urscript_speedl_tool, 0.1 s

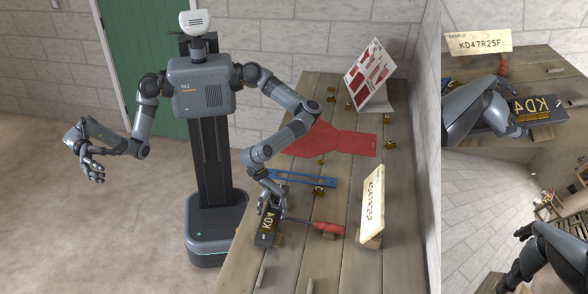R -421 702 895, 96 16 -24, -22 -14 -97, 96, tips 17 -13 122, 29 106 123, 6 107 125, -18 107 121. L 110 979 882, -21 85 -49, -98 -14 17, 44, tips 17 -5 124, 27 -88 125, 6 -43 73, -13 -40 65. Base. Camera 1056, -5 60 80, 100 8 0

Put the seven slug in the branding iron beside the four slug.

speedl(in_tool([0.000, 0.000, 0.000, 0.00, 0.00, 0.00]), a=5) # right
rq_move(0) # right
set_thumb([0.000, 0.000, 0.000]) # right
set_index([0.000, 0.000, 0.000]) # right
set_middle([0.000, 0.000, 0.000]) # right
set_ring([0.000, 0.000, 0.000]) # right
speedl(in_tool([0.000, 0.000, 0.000, 0.00, 0.00, 0.00]), a=5) # left
rq_move(132) # left
set_thumb([0.000, 0.000, 0.000]) # left
set_index([0.000, 0.000, 0.000]) # left
set_middle([0.000, 0.000, 0.000]) # left
set_ring([0.000, 0.000, 0.000]) # left
set_base([0.000, 0.000, 0.00])
